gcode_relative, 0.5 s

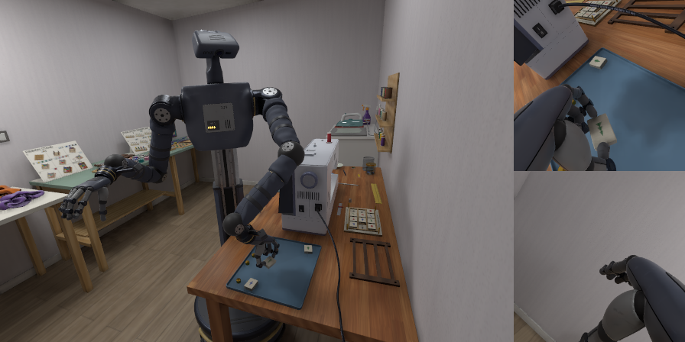R 449 -411 321, 52 -11 -85, 83 -17 53, 96, tips 15 -12 123, 21 106 124, 4 106 125, -13 107 122, -28 104 102. L 436 128 56, 12 11 -99, 66 -75 0, 24, tips 17 -20 106, 17 -74 107, 7 -44 68, -10 -40 61, -21 -40 55. Base. Camera 1184 30 644, -95 10 -30, 13 99 -7

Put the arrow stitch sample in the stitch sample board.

T2 G91 G1 X-8.1 Y115.7 Z71.0 A0.9 B1.2 C6.4 S9.4
T2 M100 (thumb) 0.0 -4.0 -0.6
T2 M100 (index) 0.5 4.1 -1.0
T2 M100 (middle) 0.0 -1.3 -3.1
T2 M100 (ring) 0.0 -1.1 -3.3
T2 M100 (little) -0.5 -1.6 -3.3
